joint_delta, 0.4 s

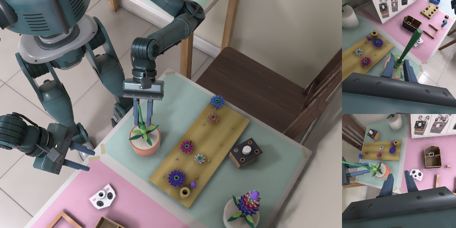R joints 54 28 -24 98 -115 97 5, 549 -142 225, 34 51 -79, 63 -75 -21, 30. L joints 51 33 -51 117 -133 76 24, 502 49 156, 53 -44 -72, -65 -76 -1, 25. Torso joints 425. Camera 942 -131 1041, -41 26 -88, 56 83 -2

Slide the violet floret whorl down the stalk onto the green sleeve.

R500500500498500500499500 L501559537552560517487500
